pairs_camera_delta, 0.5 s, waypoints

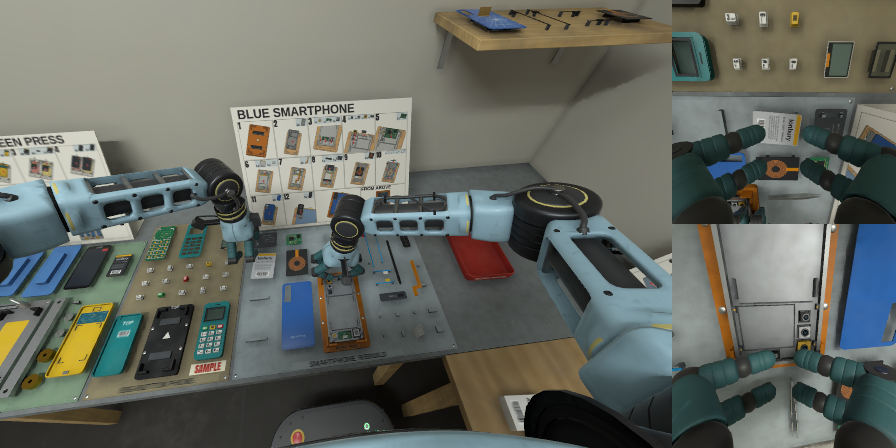R -2 130 655, -14 65 75, -98 0 -17, 15, tips 19 -15 107, 19 16 109, -19 15 109, -19 -16 109. L -215 63 632, 0 64 77, -12 -76 63, 31, tips 19 23 109, 19 -24 109, -19 -24 109, -19 24 109. Base. Head -8 50. Camera 600, 0 -64 -77

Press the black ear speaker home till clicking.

R: position x=+0 y=-3 z=-13 grip=+1 thumb thumb_x=+0 thumb_y=-2 thumb_z=+3 index index_x=+0 index_y=+1 index_z=+0 middle middle_x=+0 middle_y=+0 middle_z=+0 ring ring_x=+0 ring_y=+0 ring_z=+0 | L: position x=+0 y=+0 z=+1 rotation rx=+0.1 ry=-0.1 rz=-0.1 grip=-1 thumb thumb_x=+0 thumb_y=+0 thumb_z=+0 index index_x=+0 index_y=+0 index_z=+0 middle middle_x=+0 middle_y=+0 middle_z=+0 ring ring_x=+0 ring_y=+0 ring_z=+0 | base forward=+0 left=+0 turn_left=+0.0
